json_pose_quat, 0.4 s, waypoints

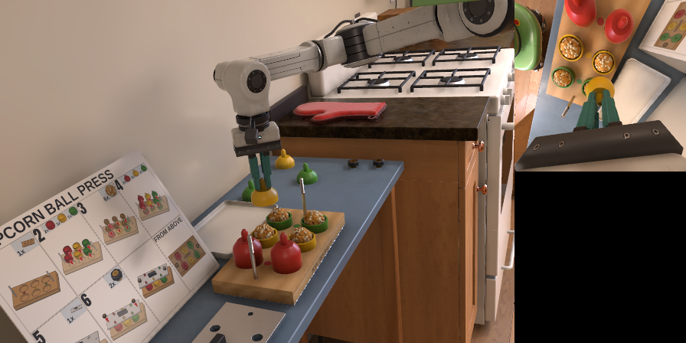R 798 67 152, 0 0 -100, 88 47 0, 13. Base. Camera 388 1077 598, 36 -86 -36, -93 -33 -14
{"arm": {"position": [0.798, 0.067, 0.152], "rotation": [0.003, 0.517, 0.856, -0.001], "gripper": 0.013}, "base": [0.000, 0.000, 0.000]}

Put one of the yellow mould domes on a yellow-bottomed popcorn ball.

{"arm": {"position": [0.790, 0.115, 0.131], "rotation": [0.002, 0.516, 0.856, 0.000], "gripper": 0.000}}
